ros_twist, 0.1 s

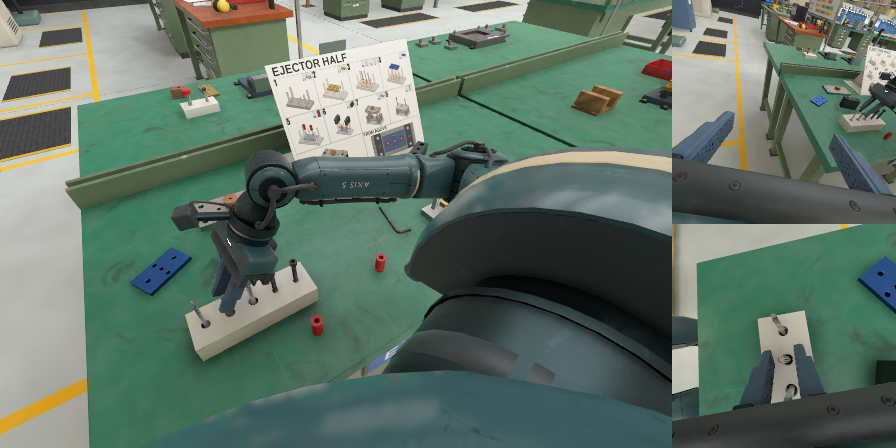R 387 -117 85, 9 52 -85, 98 -19 -1, 24. L 278 390 265, 79 -53 -32, -56 -83 0, 110. Base. Head -46 45. Camera 86 -58 498, 49 -50 -71, -72 -70 0

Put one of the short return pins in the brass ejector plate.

right_twist: {linear: {x: -0.003, y: 0.001, z: -0.025}, angular: {x: 0.00, y: 0.00, z: 0.00}}
right_gripper: {position: 0.024}
left_twist: {linear: {x: 0.000, y: 0.000, z: 0.000}, angular: {x: 0.00, y: 0.00, z: 0.00}}
left_gripper: {position: 0.110}
cmd_vel: {linear: {x: 0.000, y: 0.000}, angular: {z: 0.00}}
head: {pan: 0.00, tilt: 0.00}
